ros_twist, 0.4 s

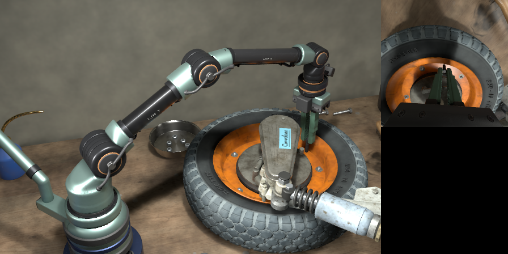R 512 -244 118, 0 0 -100, -16 -99 0, 10. Camera -546 -686 971, 64 49 -58, 58 -82 -6

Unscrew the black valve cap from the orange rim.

twist: {linear: {x: 0.000, y: -0.001, z: 0.000}, angular: {x: 0.00, y: 0.00, z: 2.02}}
gripper: {position: 0.007}
